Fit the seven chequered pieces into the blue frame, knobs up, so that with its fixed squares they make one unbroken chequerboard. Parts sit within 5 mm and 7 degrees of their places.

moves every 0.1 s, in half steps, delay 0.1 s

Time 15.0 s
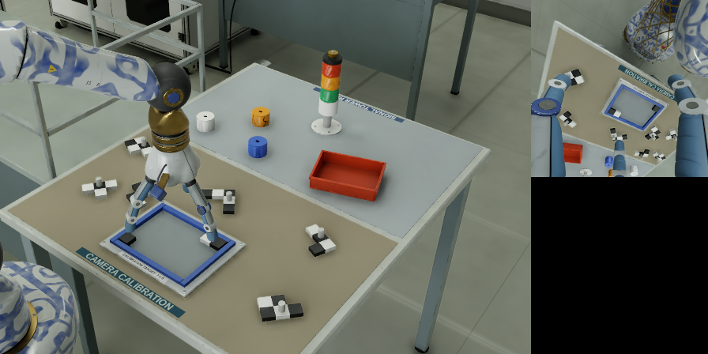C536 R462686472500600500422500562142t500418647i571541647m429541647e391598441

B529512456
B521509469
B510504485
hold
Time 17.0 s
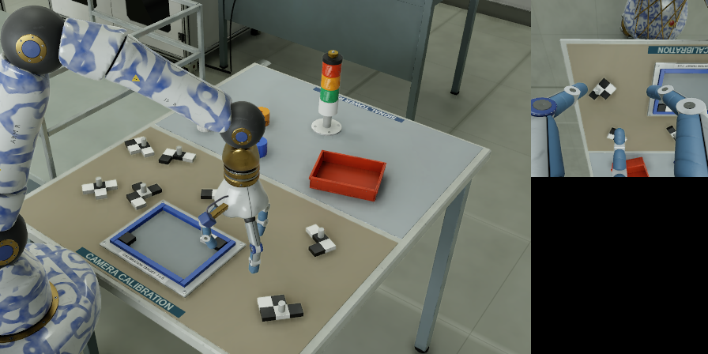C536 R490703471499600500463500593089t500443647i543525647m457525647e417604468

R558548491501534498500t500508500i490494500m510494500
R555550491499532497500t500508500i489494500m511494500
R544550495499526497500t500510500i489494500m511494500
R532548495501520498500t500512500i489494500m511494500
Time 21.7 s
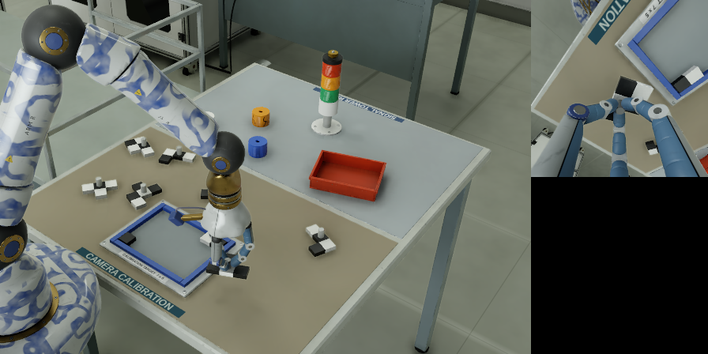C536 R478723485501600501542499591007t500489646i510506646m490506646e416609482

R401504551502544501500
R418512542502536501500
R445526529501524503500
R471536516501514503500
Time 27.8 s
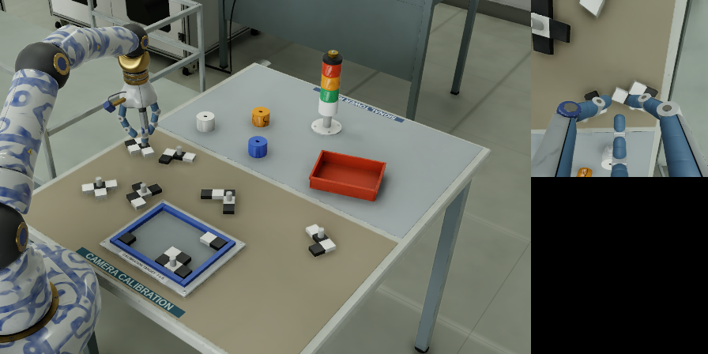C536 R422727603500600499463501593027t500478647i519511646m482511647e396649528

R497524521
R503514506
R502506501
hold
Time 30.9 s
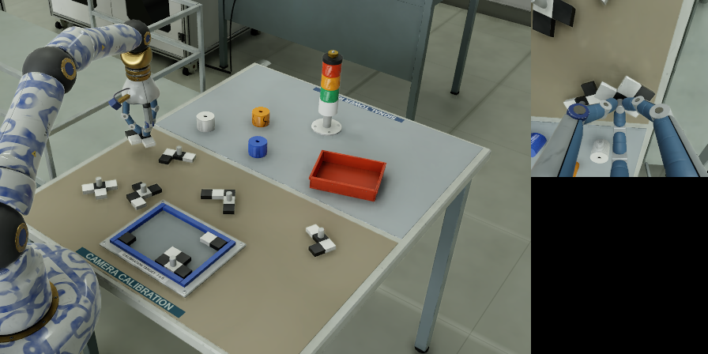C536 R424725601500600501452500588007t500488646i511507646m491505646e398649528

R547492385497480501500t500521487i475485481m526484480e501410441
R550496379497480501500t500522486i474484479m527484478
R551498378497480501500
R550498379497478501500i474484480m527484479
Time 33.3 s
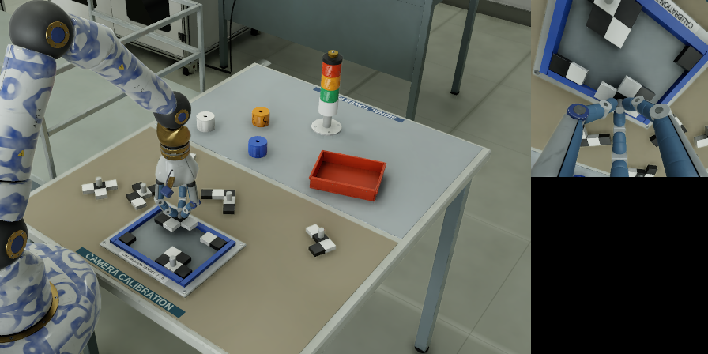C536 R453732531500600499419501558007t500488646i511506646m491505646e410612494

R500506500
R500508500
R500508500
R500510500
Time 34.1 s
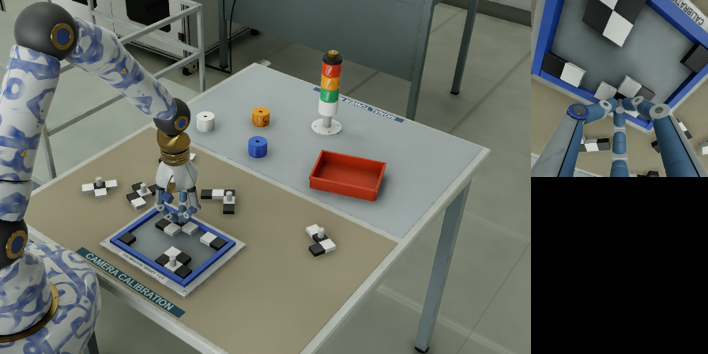C536 R453735532501600500418501558007t500488646i511506646m491505646e411614496

Ri482487487
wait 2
Rt500509496i489493494m511493494
Rt500501500i499499500m501499500
Rt500499500i501500500m499500500
R500502500t500499500i501501500m499501500
Rt500498499i501501499m499501499
Rt500498499i502501499m498501499
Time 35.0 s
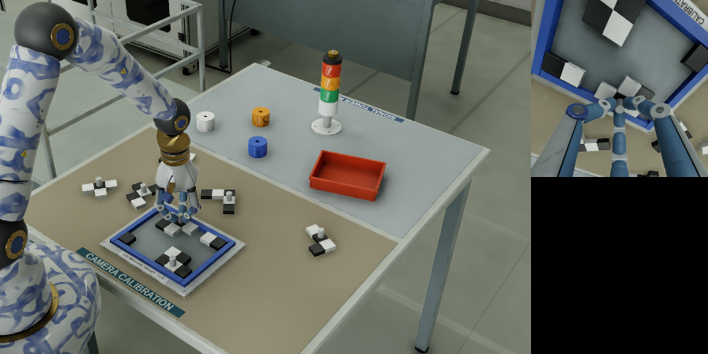C536 R453735532501600500418501558011t500486647i513507646m489506647e411614496

Rt500495500i505503500m494504500
hold
Ri502501500
Ri500500501m498501500
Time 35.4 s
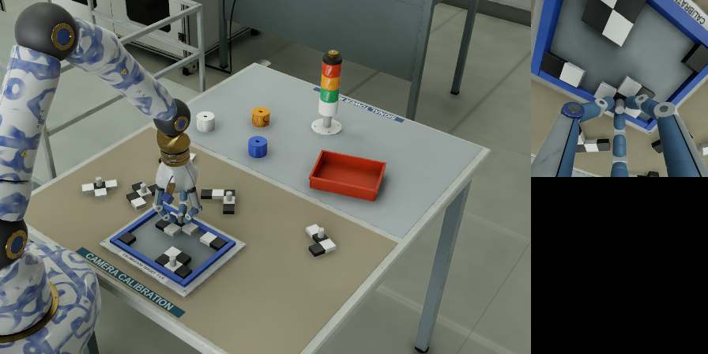C536 R453736532501600500418501558021t500482647i517509646m485509647e411614496

R500494500t500497500i502501501m497501500
R500484500
R499472511502498501500i502501500
R496458528502496501500
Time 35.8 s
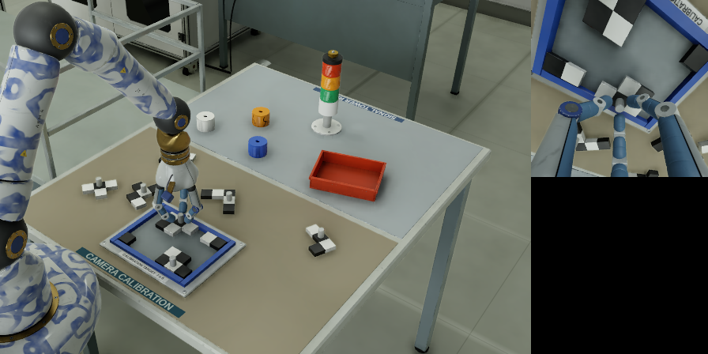C536 R453734532501600500418501558026t500479647i518510647m482510647e411613495

R494458556500494500500
R489478590499490502500
R486494616499488502500e495542559
R484500628500486500500e495552568
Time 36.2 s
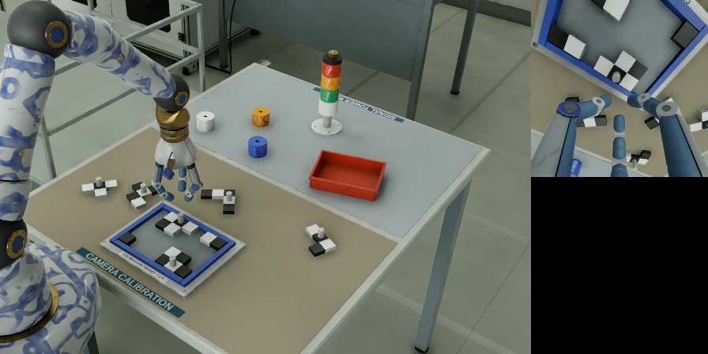C536 R451727543500600500416500554028t500478647i519511647m481511647e409614497

R482500632501484498500e499560568
R485502631502486501500e506568565
R484504633502486501500
R484504628503486499500
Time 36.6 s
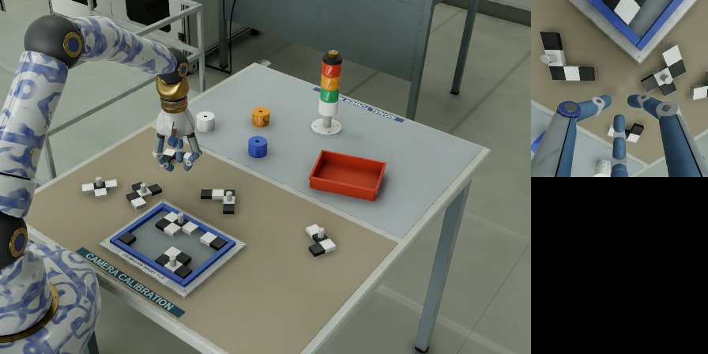C536 R448726572500600499410501545028t500478647i519511647m481511647e409628512

R485508615503486499500
R489516587502490501500
R494522556504494502500
R497524526
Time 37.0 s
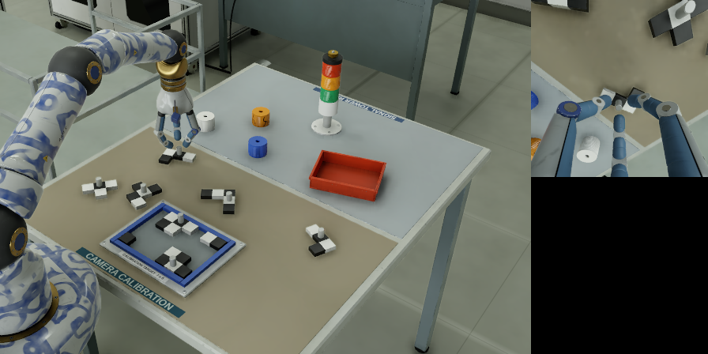C536 R445728596500600498407501536028t500478647i519511647m481511647e412649525

R501516507
R502508501501500498500
hold
hold
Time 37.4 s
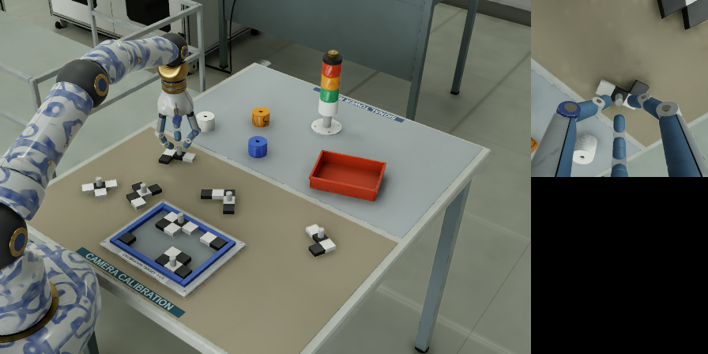C536 R445731599500600500406500535028t500478647i519511647m481511647e413654527

R500498500
hold
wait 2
R500504500
R500510500t500503500i497499500m503499500
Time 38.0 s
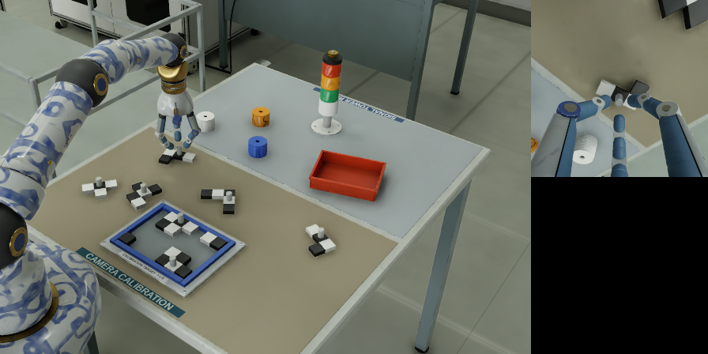C536 R445731599500600500406500535028t500478647i519511647m481511647e412654527

R500516500t500505500i495497500m505498500
R501518498t500505500
R501516498t500505500i495497500m505497500
R502512501t500505500i495497500m505497500
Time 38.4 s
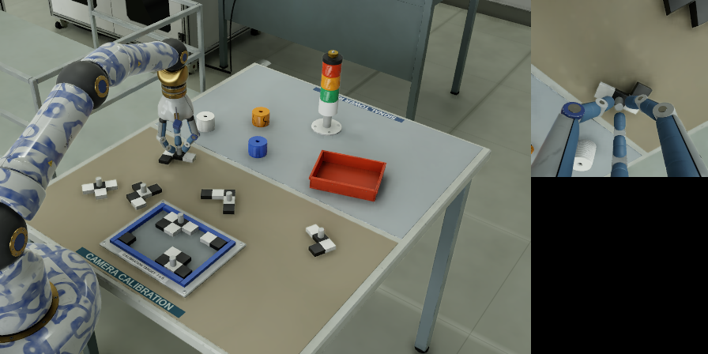C536 R445735599500600500406500535019t500483647i515509647m485509647e412655527

Rt500505500i495497500m505497500
R500500500t500505500i495497500m505497500
Rt500501499i498499499m502499499
Rt500509495i487493492m512493492
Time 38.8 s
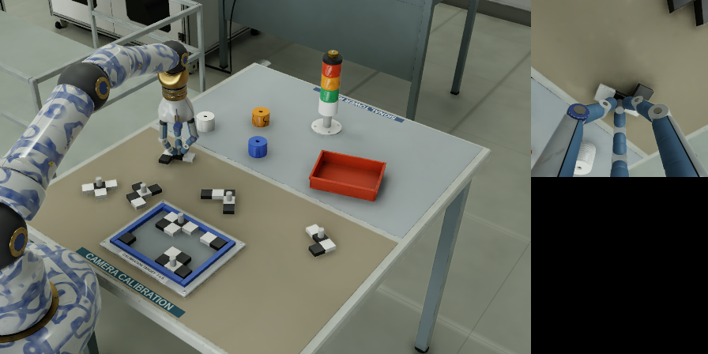C536 R445736599500600500406500535011t500487648i512507648m489507648e413656527

Rt500518489i477487483m522487483
Rt500523485i471483477m528484477
Ri472484478m527484479
hold
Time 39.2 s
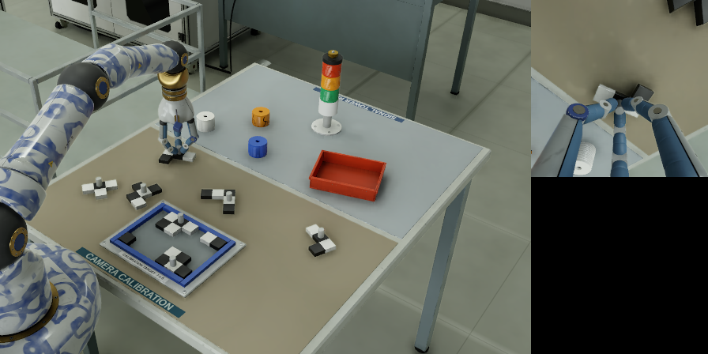C536 R445736599500600500406500535007t500488646i510506646m490506646e413656527

Rt500521487
hold
hold
R500490500
R501478498
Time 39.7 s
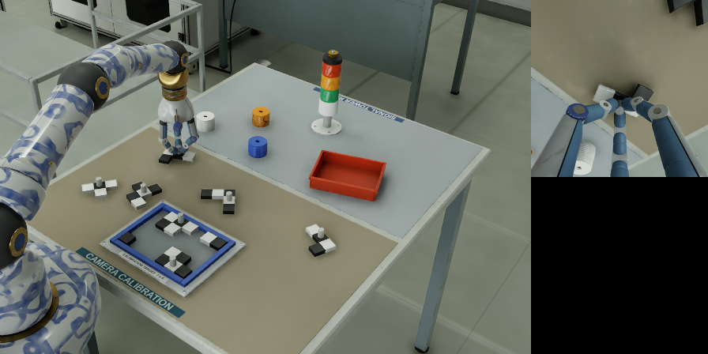C536 R445736599500600500406500535007t500489646i510506646m490506646e413656527

R502456492502504501500
R504442480500512500500
R512450449500528500500
R519466419500546500500e480408457
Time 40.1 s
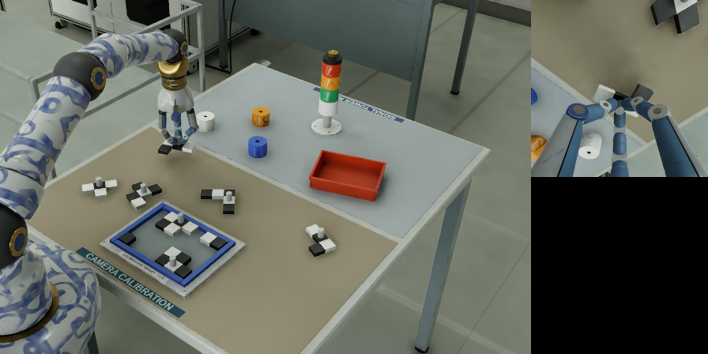C536 R446726596500600500409500541007t500489646i510506646m490506646e412650525

R525482393499562502500e478408449
R528492378499570502500e482418446
R532496371499574502500
R530498370499574502500
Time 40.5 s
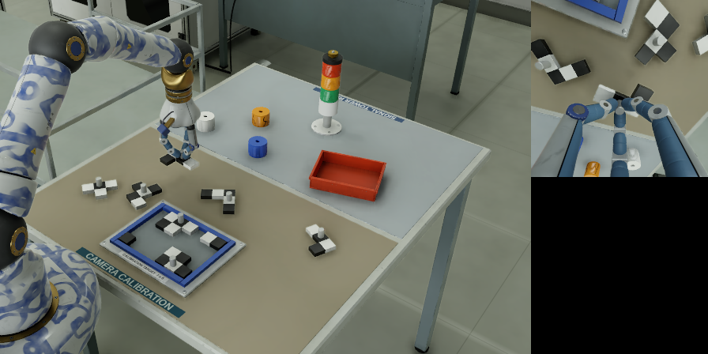C536 R451724573499600501438499578007t500489646i510506646m490506646e408630514

R530498370499574502500
R530498370497576501500
R530498370497576501500
R529498372497574501500e495468459
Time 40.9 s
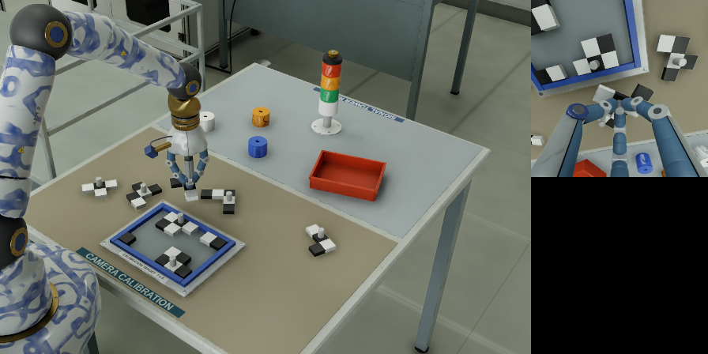C536 R457724544499600502489498599007t500489646i510506646m490506646e407617502

R529498372497574501500e496474461
R528498374499572502500e501478464
R527502385499566502500
R524510399497558501500
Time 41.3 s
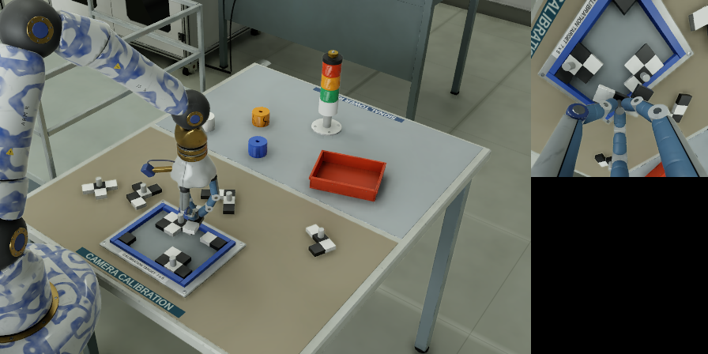C536 R463724517498600503542498591007t500489646i510506646m490506646e406611492

R515526431497540501500
R510538462497522501500
R504534484
R502520496
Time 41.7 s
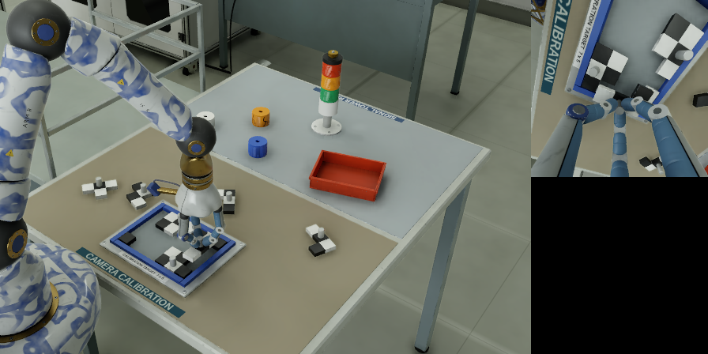C536 R466730504498600502565500576007t500489646i510506646m490506646e410611491

R500508500
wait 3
R500500500
hold
Ri473483478m526483479
hold
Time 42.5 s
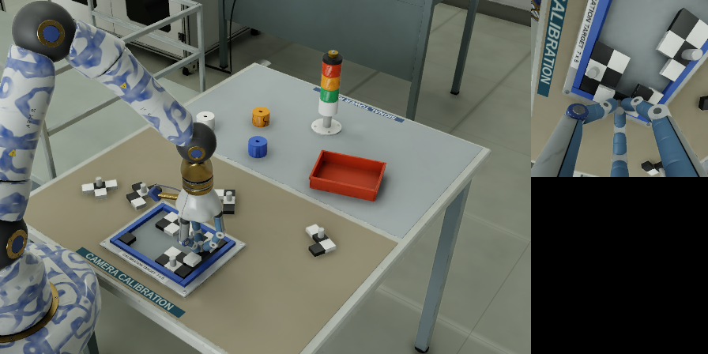C536 R466732504498600502564500577007t500489646i510506646m490506646e412612492

hold
R500500500502500501500
R501502498505500503500
R501504498507500504500
R501506498
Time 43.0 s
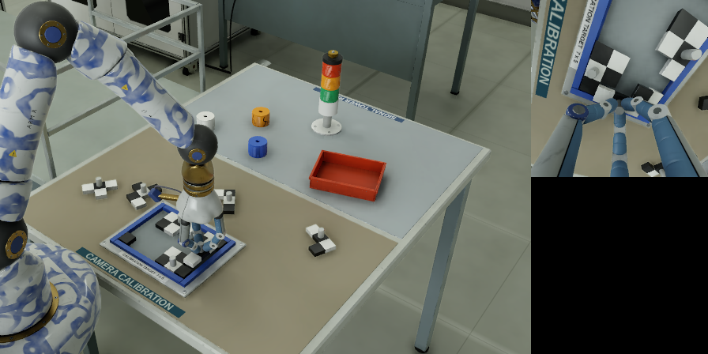C536 R466732504497600503564499577007t500489646i510506646m490506646e413612491

R500508500
R500510500
R500510500
R501508498
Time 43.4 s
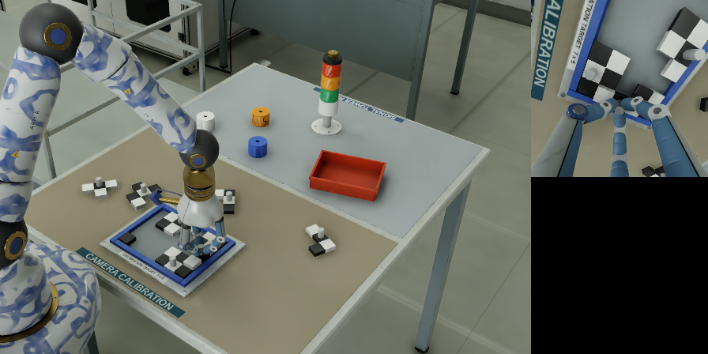C536 R466734504496600505564498577007t500489646i510506646m490506646e414612491

R501508498
R500508500500502500500
R500504500
R500502500
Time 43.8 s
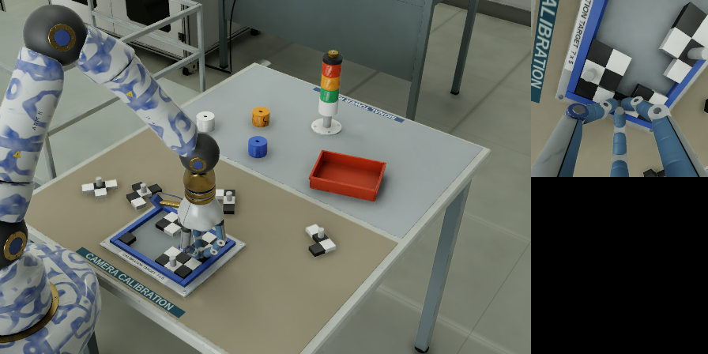C536 R466736504496600505565498576007t500489646i510506646m490506646e416613492

R500500500
hold
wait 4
Rt500511494i485491490m514490491
Rt500499500i499500500m501500500
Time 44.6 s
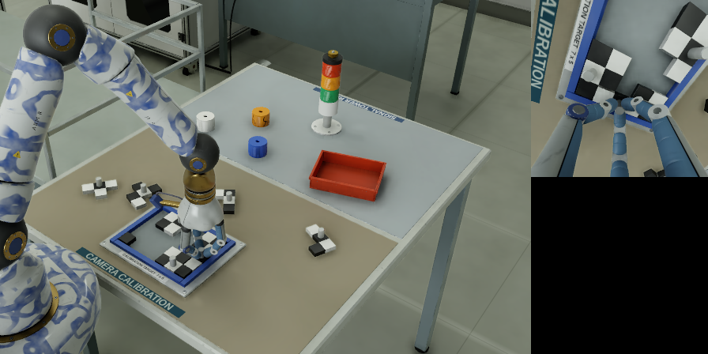C536 R466736504496600505565498576007t500489646i510506646m490506646e416613492

Ri501500500m499500500
Rt500499500i501501500m499501500
Rt500499499i501501499m499501499
Rt500498499i502501499m498501499
Rt500495500i505503500m495503500
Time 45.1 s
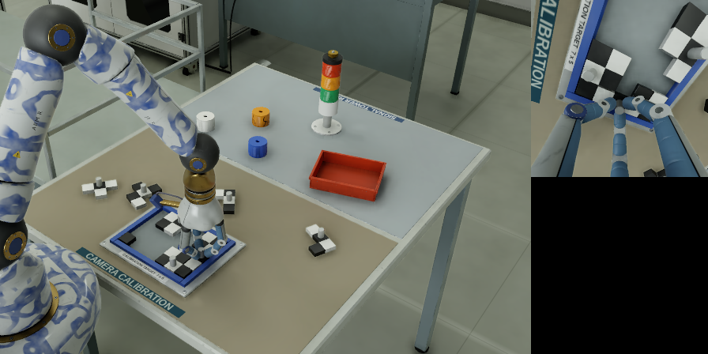C536 R466736504496600505565498576012t500486646i512507647m488507646e416613492

Rt500495501
Rt500497501m496502501
hold
R500494500t500497500i502501500m497501500
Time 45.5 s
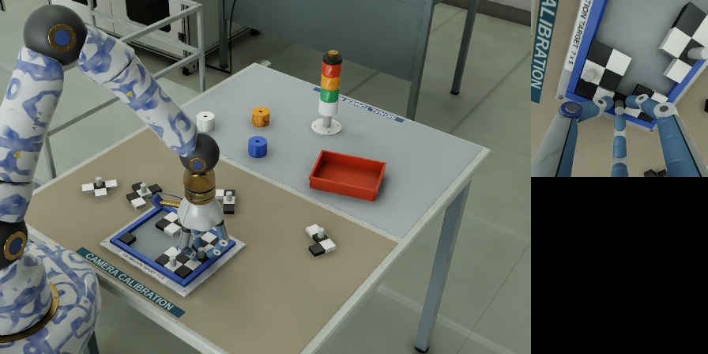C536 R466736504496600505565498576022t500481646i517510647m484510646e416613492

R500484500i502501500
R511470504m498501500
R529456509
R555458516498500499500
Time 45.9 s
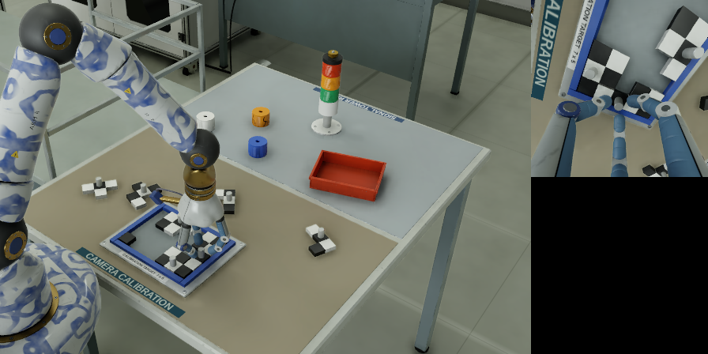C536 R467733504496600505565498576027t500478646i518511647m481511646e414612491

R586476527
R611494534496498498500
R621500537496498498500
R622502540e572574535
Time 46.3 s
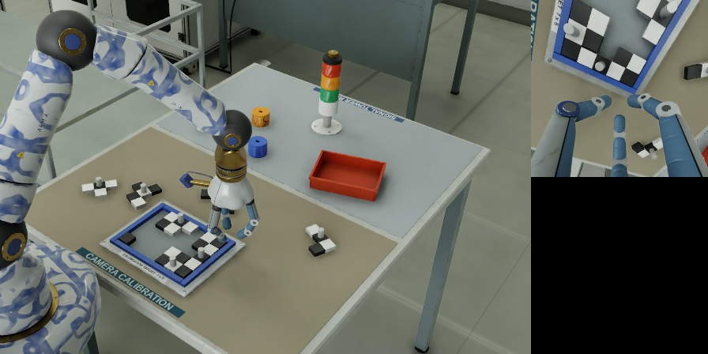C536 R485727510497600503565500576028t500478646i519511647m481511646e421618495

R625502539497500496500
R625504539
R622504540500498496500
R604512535500498496500
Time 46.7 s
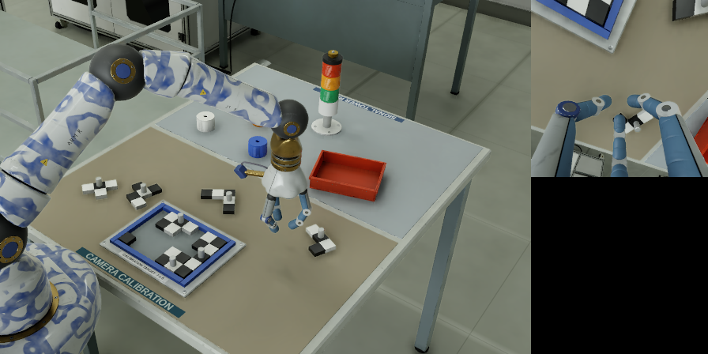C536 R511726518498600500565501576028t500478646i519511647m481511646e439636501

R577524526
R549526515
R521524507
R505516503501500498500
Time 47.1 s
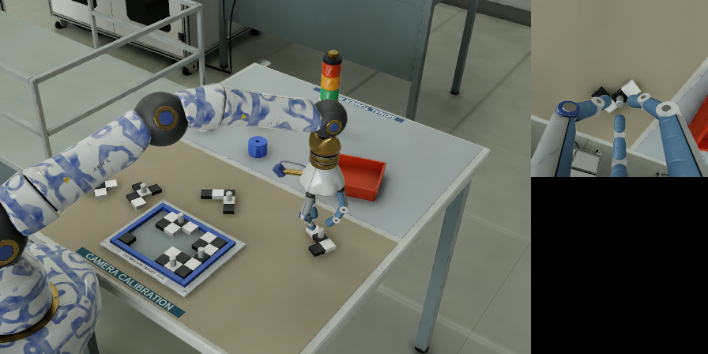C536 R529730523499600499564501577028t500478646i519511647m481511646e454656498

hold
hold
hold
hold
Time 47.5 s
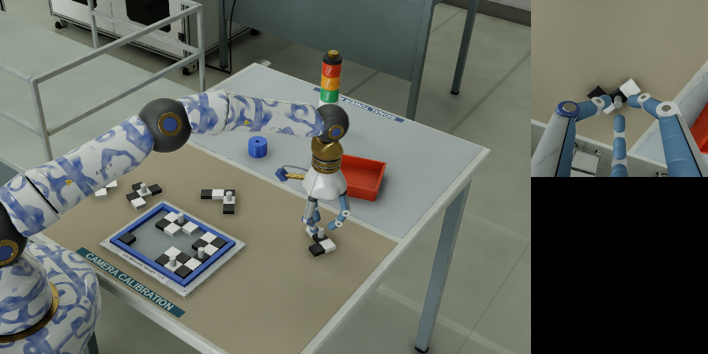C536 R530732523500600500564501577028t500478646i519511647m481511646e454658498

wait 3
R503504499
R504510497t500502500i497499500m502499500
R505516496t500504500i495498500m504498500
R502518496i495497500
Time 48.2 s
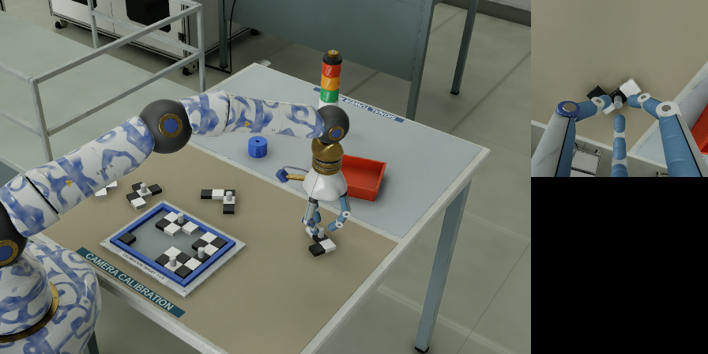C536 R530733523500600500564500577027t500478646i519511647m481511646e455658498

R501514498t500504500i495497500m504498500
R500510500t500504500i495497499m504498500
Rt500504500i495497499m504498500
Rt500504500i496497500m504497500
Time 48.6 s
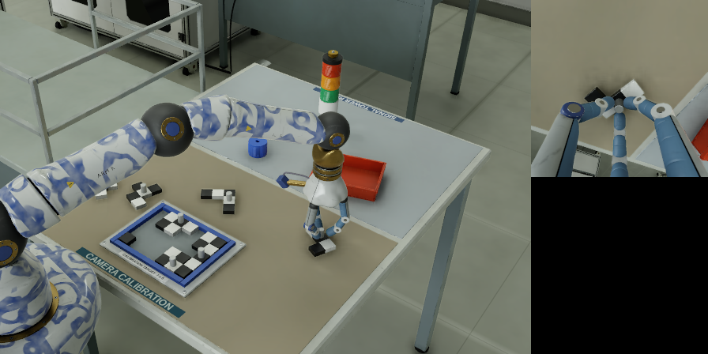C536 R531736523500600500564500577016t500484646i513507647m486509646e455660498

Rt500502500i501500500m504497500
Rt500499500i501500500m504497500
Rt500505498i493496496m506496497
Rt500514493i482490489m515491490
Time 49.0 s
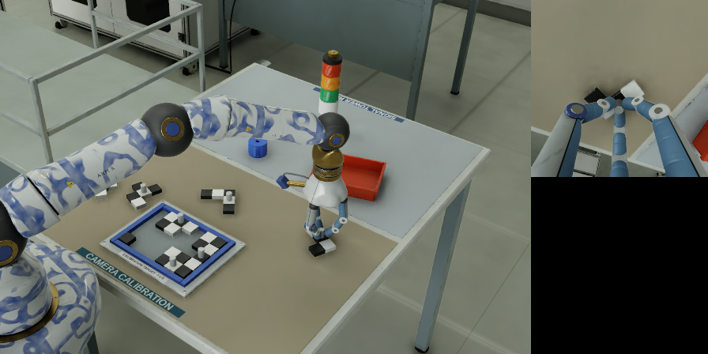C536 R531736523500600500564500577012t500485647i512507647m489507647e455660498

Rt500518490i478487485m519489486
Rt500516491i480488486
hold
hold
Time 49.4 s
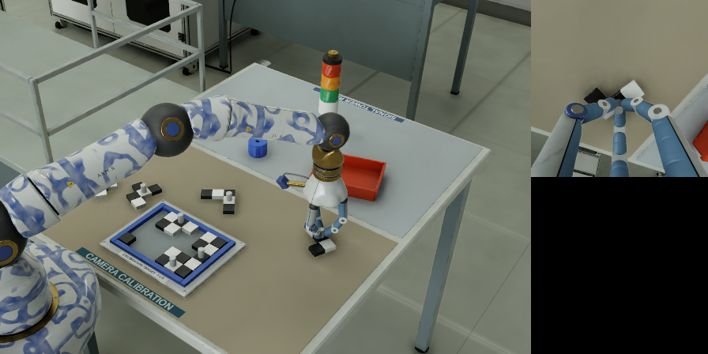C536 R531737523500600500564500577007t500487646i509506646m491506646e455660498

R500492500
R498480499
R496460500501502498500
R488446498501504498500
R466446495500514500500
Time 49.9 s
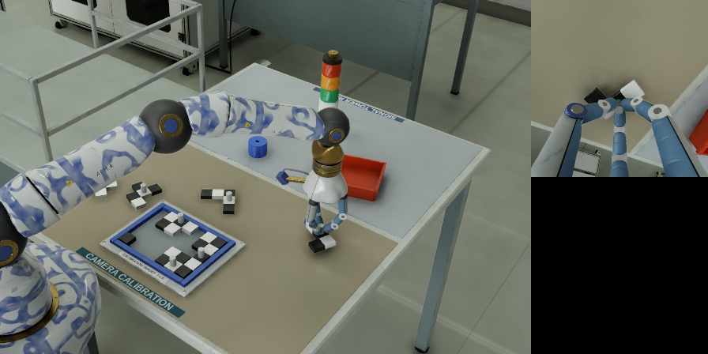C536 R530732523500600500565500576007t500487646i509506646m491506646e454657498

R439458491499524502500t500518490i478486484m520488485e440426526
R411476488499534502500t500520488i476485481m523487482
R392488484500542500500t500522487i474484479m525485480
R382496483500546500500
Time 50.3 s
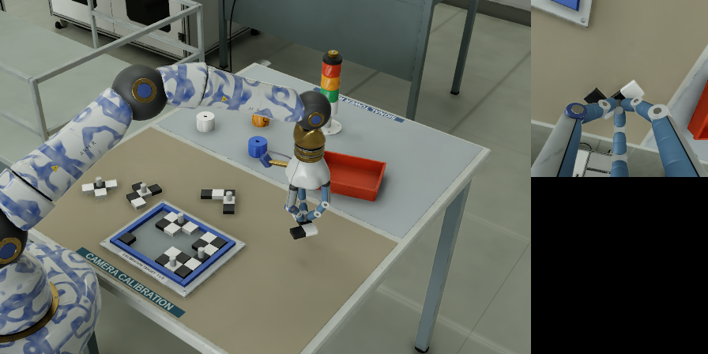C536 R518724521500600500576500565007t500487646i509505646m491506646e442641502

R382498483499548502500
R380498482498548504500
R381496485498546504500e409450500
R381498485499546502500
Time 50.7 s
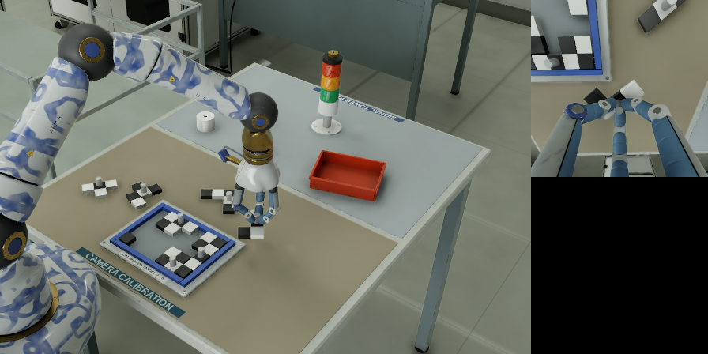C536 R492724518500600501594500535007t500487646i509505646m491506646e422624503

R381498485499548502500
R379498484499548502500
R382498486499546502500
R396504486498540504500
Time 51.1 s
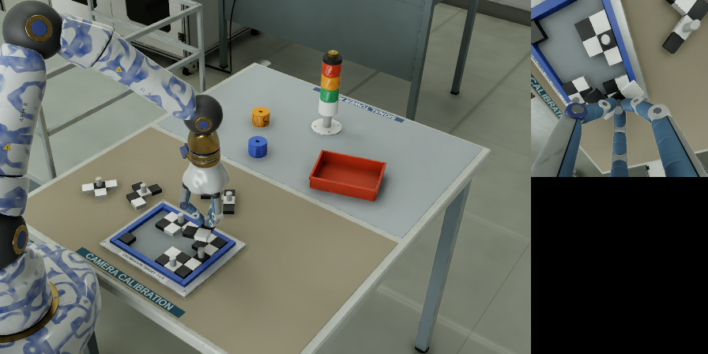C536 R469724514499600501600501505007t500487646i509505646m491506646e402614499

R417514489498532504500
R447528493499522502500
R472538496499512502500t501517491i480487486m519488486
R491530500t501518490i479486485m520488485
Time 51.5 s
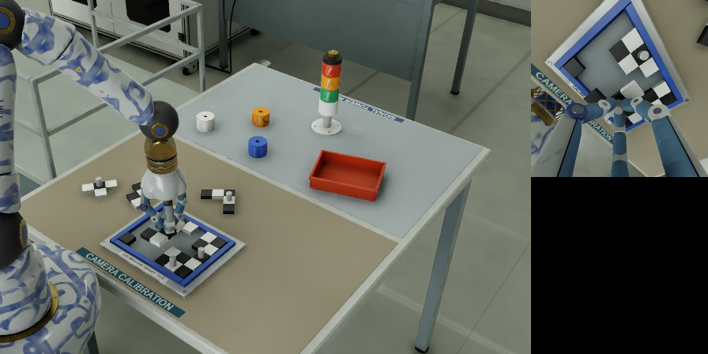C536 R447727511498600501597502476007t500487646i509505646m491506646e391610495

R497518501t501520488i477484482m522486482
R500508500500500500500t501519489i478485484m521487484e499508511
Rt501516492i482488488m517489488
hold
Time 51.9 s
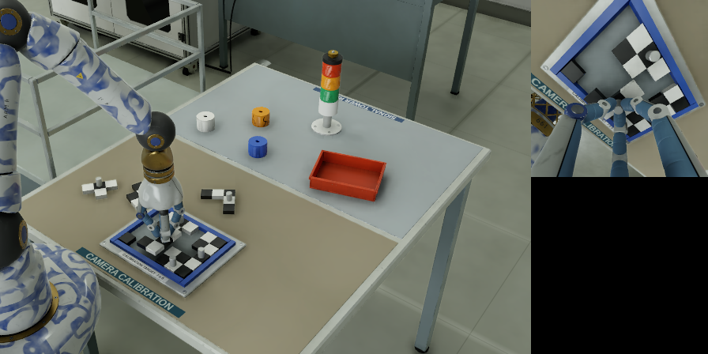C536 R446732511497600500597503474007t500487646i510505646m491506646e392612498

R501498498t501516491
Rt501516491
hold
hold
R499500497
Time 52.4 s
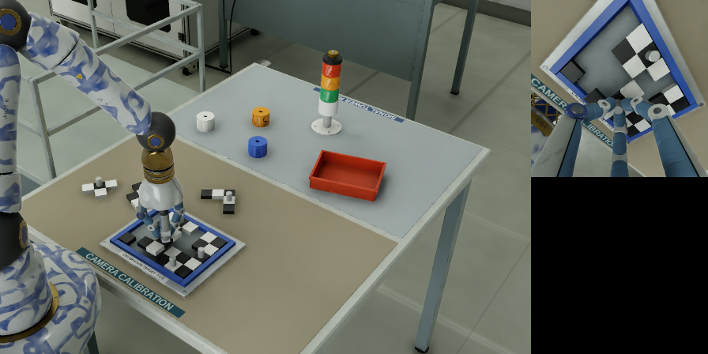C536 R446732511497600500597503474007t500486646i510505646m491506646e392612498

R497502496504504502500
R499504497504504505500
R501508498
R501510498
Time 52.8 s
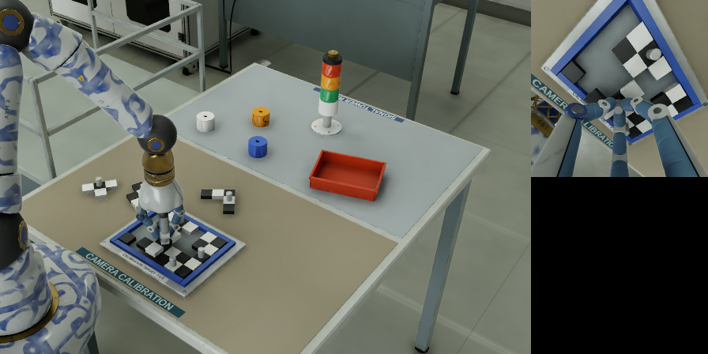C536 R446733511496600502596505473007t500486646i510505646m491506646e393612497

R499508497
R498508499
R500508500
R501508498
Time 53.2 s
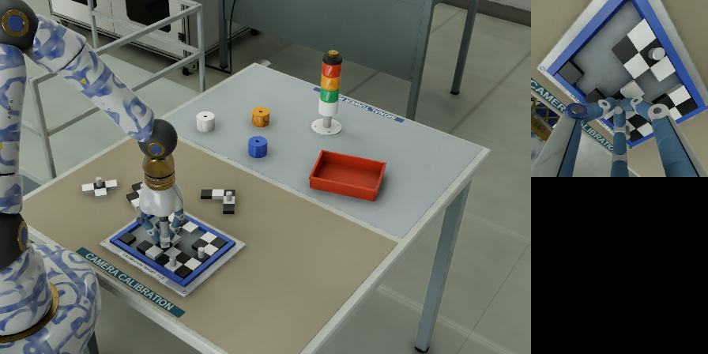C536 R446735511496600502596505473007t500486646i510505646m491506646e395613499

R500508496
R499506497
hold
hold
